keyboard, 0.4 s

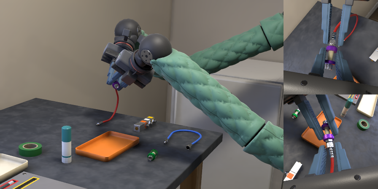R -72 342 1410, -16 64 -75, -92 -38 -13, 20. L -63 337 1370, -52 61 60, 81 57 12, 20. Camera 1352, 1 26 97, 100 -4 0

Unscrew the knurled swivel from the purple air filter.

R> d1 i6 q1 l45 L> x20
